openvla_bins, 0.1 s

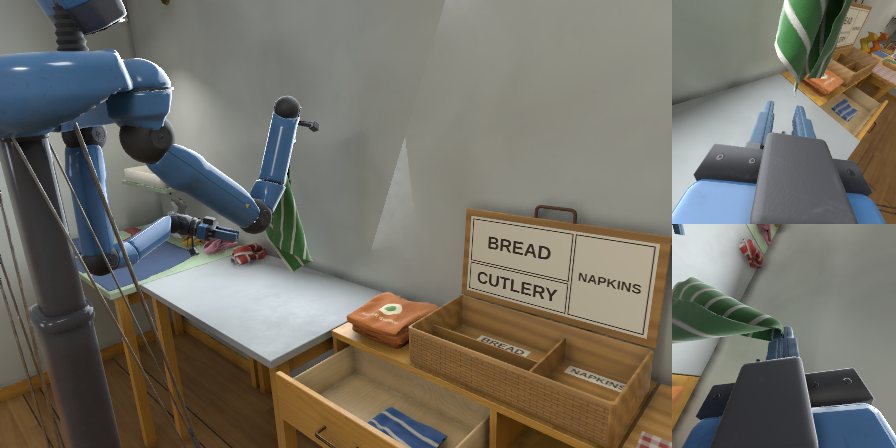R -169 -267 1573, -14 26 95, -17 -96 24, 2. L -361 41 1706, 98 21 5, -1 25 -97, 29. Base. Camera 1547, -7 -96 -27

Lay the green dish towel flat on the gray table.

128 129 126 127 116 125 2 126 126 129 129 137 127 79 128 128 128
